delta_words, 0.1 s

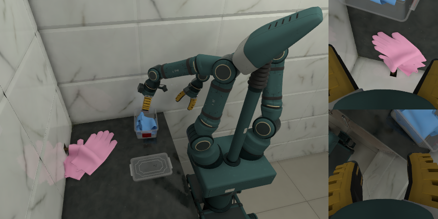R 117 775 960, -44 89 -13, -79 -31 53, 56. L -103 742 936, -38 92 7, 16 14 -98, 87. Camera 1003, 1 65 76, 100 -1 0

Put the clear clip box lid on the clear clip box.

R left 35 down 21 near 38 ccw 10 tipright 5 close 1 L right 9 up 4 away 10 tipnear 1 cw 4
